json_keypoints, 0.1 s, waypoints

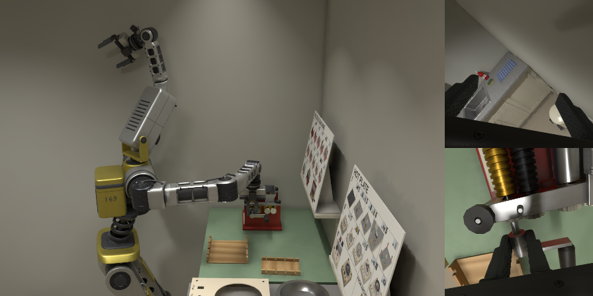R 518 -60 961, 0 0 -100, 96 -29 -1, 21. L -21 276 1624, -78 47 -42, 59 31 -75, 110. Base. Camera -58 -1789 1806, 24 93 -29, 97 -25 -1
{"right": {"points": [518.4, -60.9, 1081.3, 498.3, -54.4, 961.4, 537.5, -66.4, 961.2]}, "left": {"points": [72.2, 220.6, 1674.6, 16.7, 296.7, 1575.9, -59.6, 256.2, 1673.0]}, "base": [0.0, 0.0, 0.000]}

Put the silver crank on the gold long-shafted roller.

{"right": {"points": [522.8, -46.9, 1081.3, 512.8, -43.2, 961.3, 532.2, -49.3, 961.2]}, "left": {"points": [72.2, 220.2, 1674.5, 17.3, 296.7, 1575.8, -59.2, 256.9, 1673.0]}}
